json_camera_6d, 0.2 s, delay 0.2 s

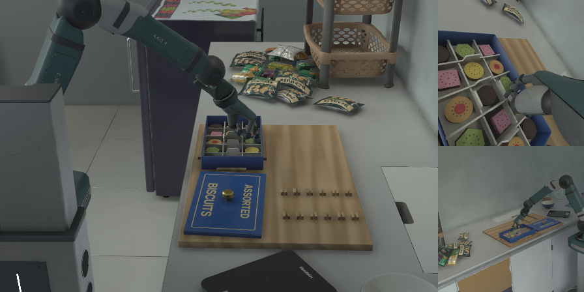R 49 -8 1675, -13 91 38, 92 -3 39, 0, tips 33 78 95, 30 110 121, 5 41 64. Base. Camera 783, -1 -90 -44
{"arm": {"position": [0.049, -0.008, 1.675], "rotation": [-0.373, -0.404, 0.835, 0.918, -0.031, 0.395], "gripper": 0.000, "thumb": [0.033, 0.078, 0.095], "index": [0.030, 0.110, 0.121], "middle": [0.005, 0.041, 0.064]}, "base": [0.000, 0.000, 0.000]}

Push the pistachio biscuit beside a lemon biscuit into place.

{"arm": {"position": [0.049, -0.008, 1.669], "rotation": [-0.366, -0.407, 0.837, 0.921, -0.027, 0.389], "gripper": 0.000, "thumb": [0.033, 0.078, 0.095], "index": [0.029, 0.110, 0.122], "middle": [0.005, 0.041, 0.063]}, "base": [0.000, 0.000, 0.000]}
